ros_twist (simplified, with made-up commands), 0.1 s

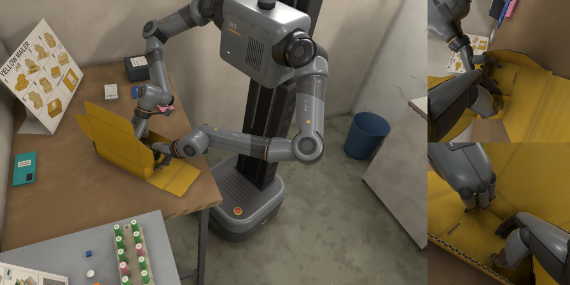R 537 -110 819, 1 1 -100, 95 30 1, 44, tips 13 19 123, 27 79 125, 6 80 125, -13 40 67. L 542 7 831, 51 -10 -86, 2 99 -10, 0, tips 15 -41 122, 24 -55 125, 6 -54 123, -13 -52 120. Base. Camera 908 672 1743, -48 -49 -72, -75 66 5

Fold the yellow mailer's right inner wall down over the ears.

right_twist: {linear: {x: -0.043, y: 0.015, z: 0.000}, angular: {x: 0.00, y: 0.01, z: -0.39}}
right_gripper: {position: 0.051}
right_thumb: {thumb_x: 0.015, thumb_y: -0.017, thumb_z: 0.005}
right_index: {index_x: 0.000, index_y: 0.000, index_z: 0.000}
right_middle: {middle_x: 0.000, middle_y: 0.000, middle_z: 0.000}
right_ring: {ring_x: 0.000, ring_y: 0.000, ring_z: 0.000}
left_twist: {linear: {x: 0.003, y: 0.002, z: 0.000}, angular: {x: -0.03, y: -0.01, z: -0.37}}
left_gripper: {position: 0.000}
left_thumb: {thumb_x: 0.000, thumb_y: 0.000, thumb_z: 0.000}
left_index: {index_x: 0.000, index_y: 0.000, index_z: 0.000}
left_middle: {middle_x: 0.000, middle_y: 0.000, middle_z: 0.000}
left_ring: {ring_x: 0.000, ring_y: 0.000, ring_z: 0.000}
cmd_vel: {linear: {x: 0.000, y: 0.000}, angular: {z: 0.00}}
